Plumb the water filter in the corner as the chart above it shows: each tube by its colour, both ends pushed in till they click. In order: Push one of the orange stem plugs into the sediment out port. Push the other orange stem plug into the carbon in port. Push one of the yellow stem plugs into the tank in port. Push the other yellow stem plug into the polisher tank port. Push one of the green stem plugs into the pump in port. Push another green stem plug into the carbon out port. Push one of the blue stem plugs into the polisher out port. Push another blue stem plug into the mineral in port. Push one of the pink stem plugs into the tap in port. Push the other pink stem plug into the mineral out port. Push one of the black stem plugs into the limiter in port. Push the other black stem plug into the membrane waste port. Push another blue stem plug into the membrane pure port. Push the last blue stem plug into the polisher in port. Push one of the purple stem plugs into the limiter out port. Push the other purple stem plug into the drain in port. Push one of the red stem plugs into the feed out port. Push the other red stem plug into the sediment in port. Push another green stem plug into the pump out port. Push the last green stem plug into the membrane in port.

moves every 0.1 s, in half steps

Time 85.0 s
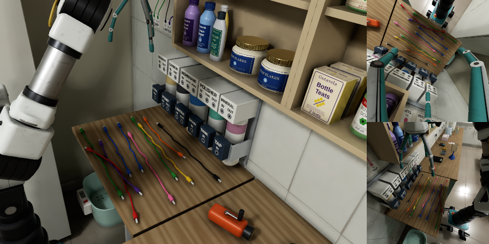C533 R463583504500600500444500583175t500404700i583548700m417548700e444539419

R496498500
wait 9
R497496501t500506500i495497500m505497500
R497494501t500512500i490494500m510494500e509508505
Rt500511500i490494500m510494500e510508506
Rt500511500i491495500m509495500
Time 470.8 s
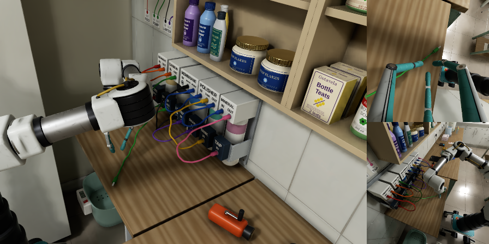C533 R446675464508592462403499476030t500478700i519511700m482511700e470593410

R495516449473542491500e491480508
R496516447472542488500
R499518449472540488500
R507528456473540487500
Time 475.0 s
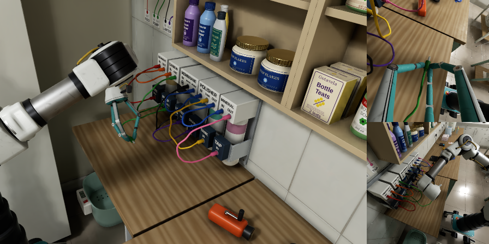C533 R459664470538577449414511451008t500484698i507505697m500506694e455574428

R493430540501448498500
R486426536500448500500e467438485
R480424530500448500500e458428481
R477422528500448500500e459428474
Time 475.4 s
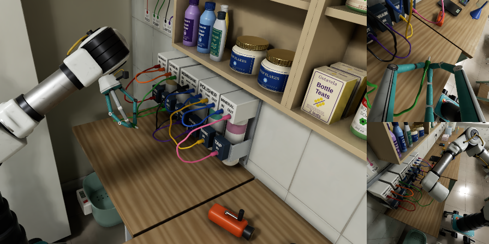C533 R459653477551577462431511428008t500484698i507505697m500506694e450565426

R473422526500448500500t500525490i473484485m519482488
R474422524500450500500t500522493i477486489m515484491
R479424525500450500500
R485428526500450500500
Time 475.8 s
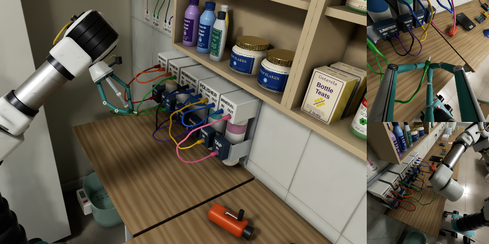C533 R456641482560577478454511412008t500484698i507505697m500506694e445556421

R494438527501452498500
R503450527501454498500
R512462528500458500500
R519470527500462500500
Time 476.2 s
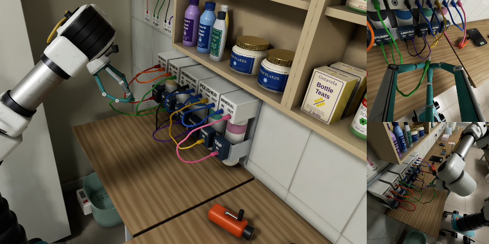C533 R456633487564577494477511403008t500484698i507505697m500506694e446552414

R526478527500464500500
R531484527501464498500
R539490529501464498500
R545494530500466500500e540530463
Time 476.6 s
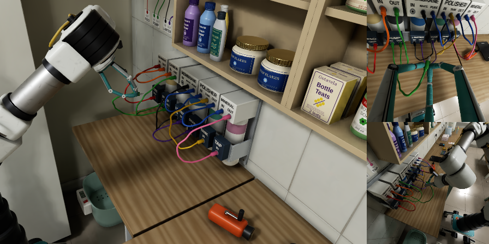C533 R461630492564577507497511401008t500484698i507505697m500506694e449553408

R551496532500466500500
R553496533500466500500
R554496534503466499500
R556496535503464499500
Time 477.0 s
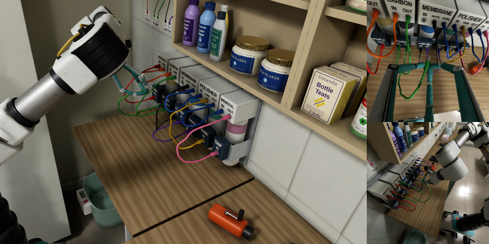C533 R470630498561577518515511402008t500484698i507505697m500506694e455558402

R560498537503464499500
R563500539500464500500
R567498541501466498500
R569498544501466498500
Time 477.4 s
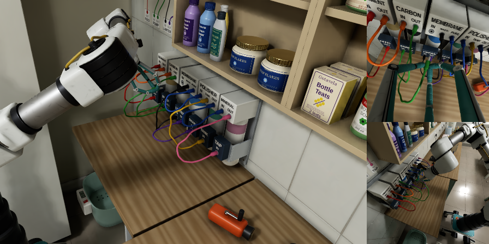C533 R480630505557577530534511407008t500484698i507505697m500506694e460564397

R574496547501468498500e528540484
R578498549500472500500e524540498
R573498546500480500500
R559498541
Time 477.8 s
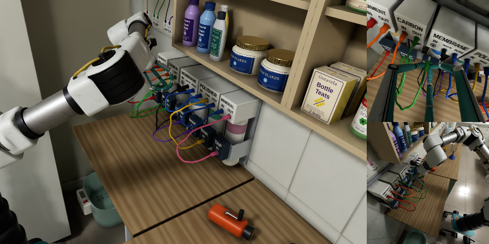C533 R492630512551577538548511413008t500484698i507505697m500506694e464570397

R540496530
R521496519
R508496509503500499500
hold
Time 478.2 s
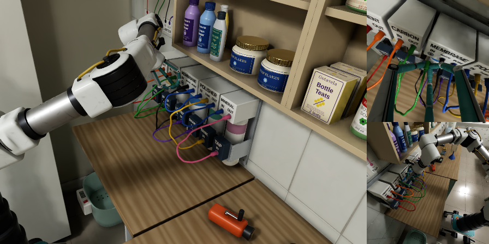C533 R498630516550577539550511414008t500484698i507505697m500506694e465572399

hold
hold
hold
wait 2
R497498505500508500500
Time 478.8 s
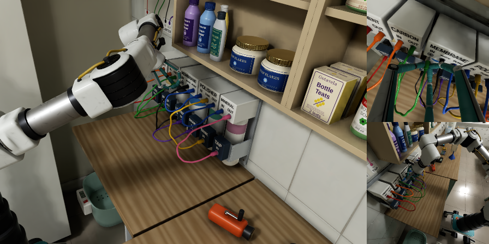C533 R498630516551577540549512414008t500484698i507505697m500506694e465572399

R498498511500516500500
R504498514498516499500
R507498516
R510498510
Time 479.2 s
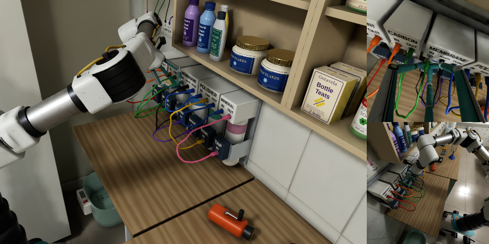C533 R499630518553577536543511411008t500484698i507505697m500506694e463571403

R509498508
R506498506
hold
Rt500525490i474484485m518481488
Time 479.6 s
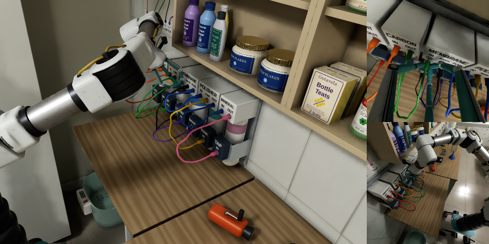C533 R500630519553577535543511410008t500484698i507505697m500506694e463572404

Rt500528488i470481482m522479485
Rt500532486i466479479m526477482
hold
hold
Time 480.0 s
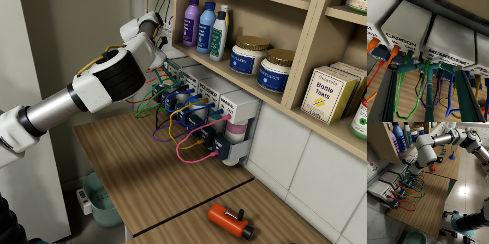C533 R500630519553577535543511410007t500485698i507505697m501506693e463572404

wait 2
R504498505
R509498508
R516498512
R523498513
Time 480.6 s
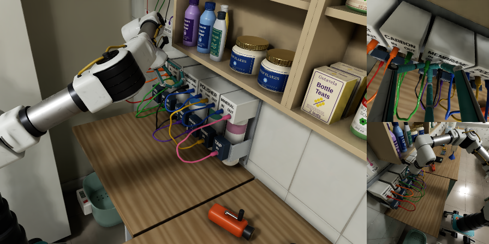C533 R501630520553577535543511410007t500485698i507505697m500507693e463572405

R523498513
R524498514t500531487m525476483
R526500515
hold
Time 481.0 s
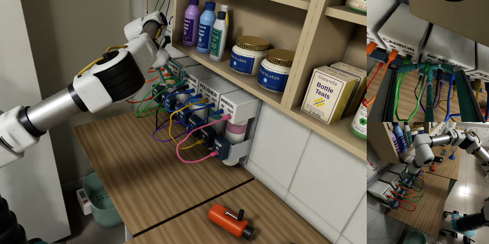C533 R503630521553577535543511410007t500486697i506506697m500507693e464573406

R511500504t500531486m525478484
R503500499
R496500495
R492500493
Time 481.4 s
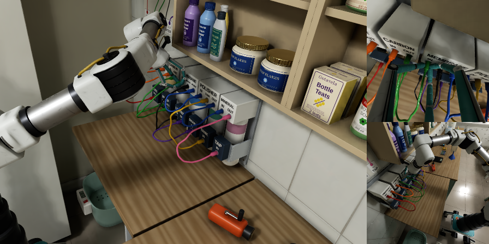C533 R503630520553577535543511411007t500485697i507506697m501507693e464573406

hold
R493498496
hold
hold
Rt500516494i482489491m513489493
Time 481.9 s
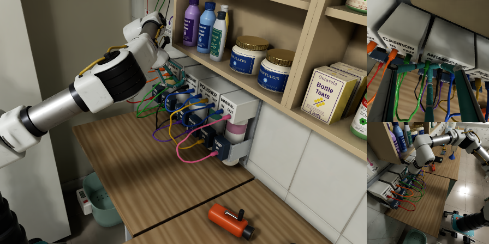C533 R502630520554577535543511410009t500484697i508505697m501507693e464573405

Rt500500499i499500500m500500501
Rt500499500i501501500m499500500
Rt500499500m499501500
Ri500501500m498501500
Rt500499500i500501500
hold
Rm499500500
R495496501
R493496500
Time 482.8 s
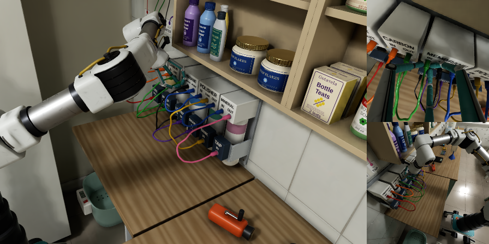C533 R502630520554577535543511410014t500481698i510507698m498509694e464572405

R483488493t500501500
R471474483t500502500
R449464468t500503500i501500500m499500500
R426460453t500500501i506503501m491502503e489464455
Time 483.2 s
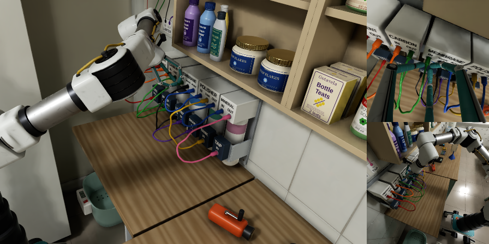C533 R497626517554577535543511410013t500483698i511507698m497509694e463570403

R404466438t500497501i507503501m488502504
R390468430497498501500i506503501m488502504
R382472425495496501500t500497501i503501501m493501502
R381476422492494502500m496500501
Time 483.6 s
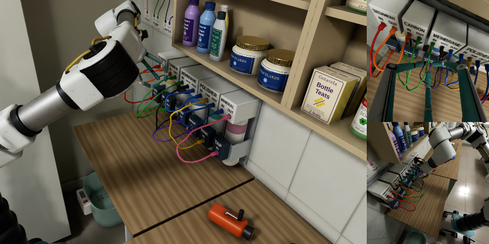C533 R481622506553577535544511411028t500479699i518510699m484511699e461564394

R381488422488492500500t500493501i506503501m493503501e483468453
R382504425487490502500t500489500i510506500m489506500e485472459
R385526427486488501500t500485500i514508500m486508500
R392550431486488501500t500486500i513507500m487507500
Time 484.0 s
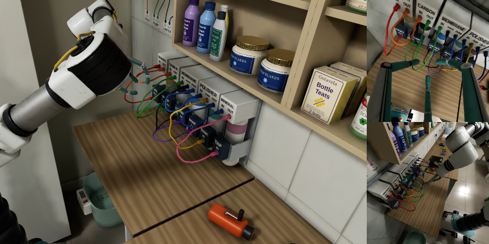C533 R462623494551579534549505413058t500464700i530517699m470518699e458559388

R399566435487488502500
R408572440489490503500
R419566449492492502500i501501500
R434554458493494500500e499498502
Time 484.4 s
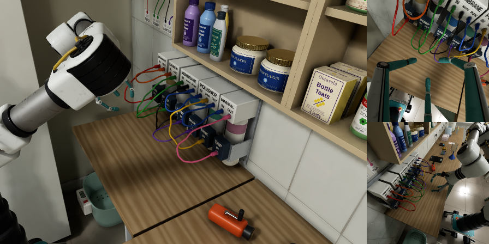C533 R448634485549581532554501416070t500458700i536520700m465521699e458559387

R454536471
R472520484
hold
R494502499499500502500
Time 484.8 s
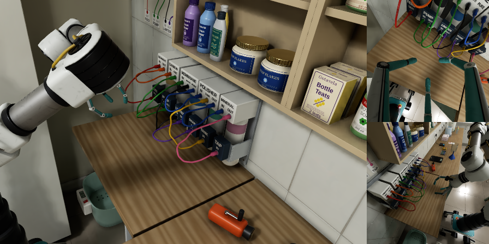C533 R444638482549581532555500416070t500458700i536521700m465521699e457558388

hold
hold
hold
hold
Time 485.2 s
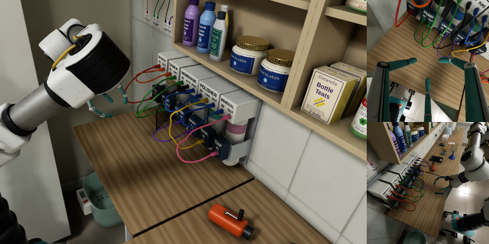C533 R444638482548582532555500416070t500458700i536521700m465521699e457558388

hold
hold
hold
hold
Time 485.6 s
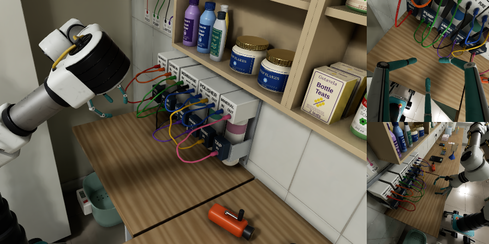C533 R444638482548582532555500416070t500458700i536521700m465521699e457558388

done
